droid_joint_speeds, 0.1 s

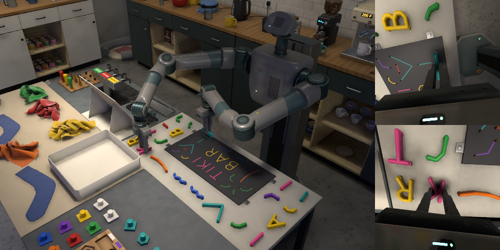R joints 93 36 -116 69 -79 68 -144, 727 -341 15, 0 0 -100, 10 100 0, 34. L joints 76 -9 -90 103 -103 96 18, 391 -185 57, 0 1 -100, -100 5 0, 10. Torso joints 639. Base. Camera 1480 905 1171, -54 -62 -57, -75 66 -1

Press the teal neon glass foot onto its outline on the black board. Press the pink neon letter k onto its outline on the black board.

[0.00, 0.00, 0.00, 0.00, 0.00, 0.00, 0.00, 0.85, -0.02, -0.01, -0.01, -0.03, -0.02, -0.01, 0.03, 1.00, 0.000, 0.000, 0.000, 0.00]
